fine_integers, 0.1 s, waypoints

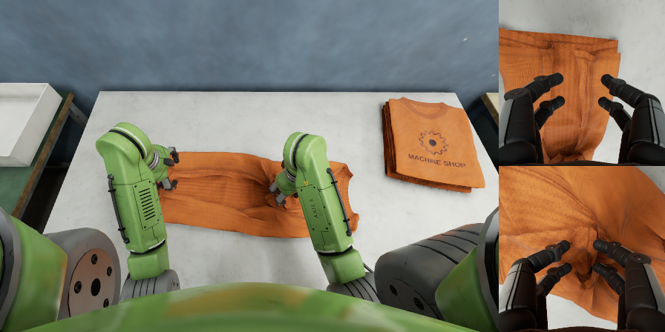R 341 -117 50, 0 0 -100, -45 89 0, 30, tips 18 -23 147, 18 23 147, -18 23 146, -18 -23 146. L 393 241 102, 26 0 -97, 97 -1 26, 50, tips 18 33 147, 18 -33 147, -18 -33 146, -18 33 147. Base. Head 0 63. Camera 94 0 725, 45 0 -89, 0 -100 0
34141,-11735,4997,-7291,30555,63,2985,1814,-2293,14651,1842,2292,14675,-1842,2317,14642,-1842,-2329,14634,39268,24064,10159,20910,20767,2747,5019,1844,3313,14679,1842,-3306,14684,-1842,-3295,14623,-1842,3299,14658,0,0,0,-7,11007

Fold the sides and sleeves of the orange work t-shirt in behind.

34159,-11936,4793,-7294,30556,-5,3038,1814,-2187,14639,1842,2333,14685,-1842,2355,14651,-1842,-2368,14643,39231,24047,10175,20862,20719,2815,5042,1844,3301,14677,1842,-3332,14689,-1842,-3285,14622,-1842,3341,14639,-36,9,0,-7,10999
